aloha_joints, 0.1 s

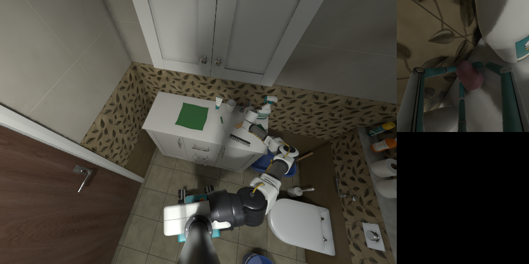R joints 55 55 -83 73 22 -36 -102, 773 -528 873, 70 -26 -67, -63 23 -74, 50, tips 0 -25 196, 32 15 199, -31 15 199. Torso joints 440. Base. Head -7 63. Camera 44 -18 1946, 45 -5 -89, -11 -99 -1
[0.962, 0.958, -1.449, 1.271, 0.376, -0.631, -1.777, 0.29, 0.000, -0.025, 0.196, 0.032, 0.015, 0.199, -0.031, 0.015, 0.199, 0.440, 0.000, 0.000, 0.000, -0.114, 1.098]

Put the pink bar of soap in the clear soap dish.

[0.963, 0.956, -1.448, 1.267, 0.376, -0.629, -1.778, 0.20, 0.000, -0.024, 0.196, 0.016, 0.009, 0.195, -0.015, 0.009, 0.195, 0.440, 0.000, 0.000, 0.000, -0.114, 1.098]
